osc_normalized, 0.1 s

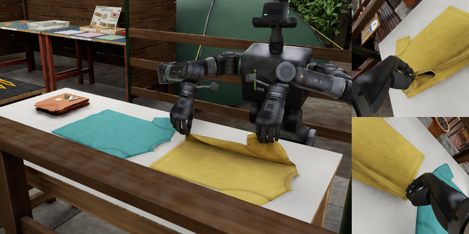R 591 -149 54, -27 -1 -96, 96 -1 -27, 0, tips 18 47 122, 22 59 126, 5 53 124, -12 50 122, -28 52 109. L 600 154 106, -22 0 -98, -98 0 22, 0, tips 17 -46 121, 22 -58 127, 5 -52 124, -12 -49 122, -27 -50 109. Base. Camera 1666 494 600, -78 -51 -36, -55 84 1

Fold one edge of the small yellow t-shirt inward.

[0.021, 0.000, -0.002, -0.002, 0.029, -0.006, 1.00, 0.000, 0.000, 0.000, 0.000, 0.000, 0.000, 0.000, 0.000, 0.000, 0.000, 0.000, 0.000, 0.000, 0.000, 0.000, 0.052, 0.000, -0.023, 0.004, 0.024, 0.001, 1.00, 0.000, 0.000, 0.000, 0.000, 0.000, 0.000, 0.000, 0.000, 0.000, 0.000, 0.000, 0.000, 0.000, 0.000, 0.000, 0.000, 0.000, 0.000]
